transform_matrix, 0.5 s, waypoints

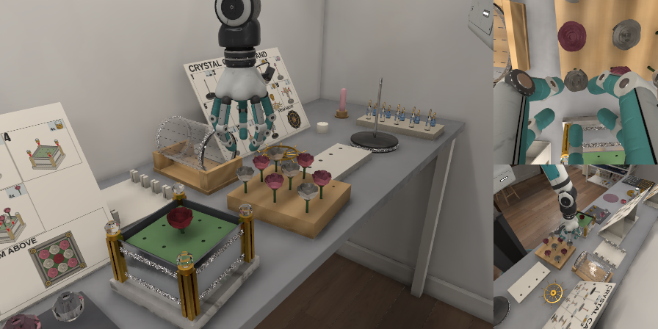R 546 87 163, 0 0 -100, -39 92 0, 54, tips 0 -35 147, 33 -10 147, 21 28 147, -20 28 146, -33 -10 147. Base. Camera 242 738 431, 38 -83 -41, -91 -40 -3
matrix: -0.922 -0.387 -0.001 0.546 -0.387 0.922 0.005 0.087 -0.001 0.005 -1.000 0.163; gripper: 0.054; thumb: 0.000 -0.035 0.147; index: 0.033 -0.010 0.147; middle: 0.021 0.028 0.147; ring: -0.020 0.028 0.146; little: -0.033 -0.010 0.147
base: 0.000 0.000 0.000

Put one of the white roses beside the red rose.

matrix: -0.923 -0.384 -0.002 0.546 -0.384 0.923 -0.001 0.083 0.002 0.000 -1.000 0.093; ring: -0.020 0.029 0.147
